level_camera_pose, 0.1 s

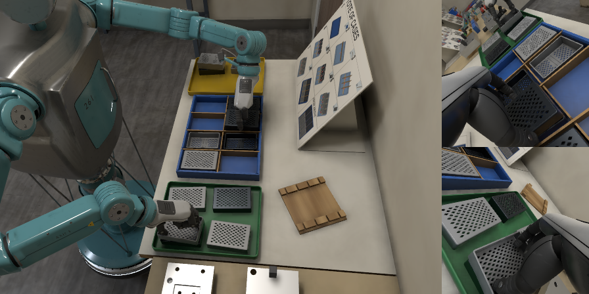R -165 781 404, 0 100 0, 97 0 25, 42, tips 15 7 125, 15 85 126, 6 44 75. L 0 768 759, -4 100 8, 11 -8 99, 42, tips 15 -7 125, 15 -84 126, 7 -45 62. Base. Camera 826, -6 76 64, 100 8 0
R459695351500600500597500525042t500500500i500500500m500500500 L500692440496600508511492599042t500500500i500500500m500500500 B500500500

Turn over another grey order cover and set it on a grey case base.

L500692440496600508511492599027t500488500i501511499
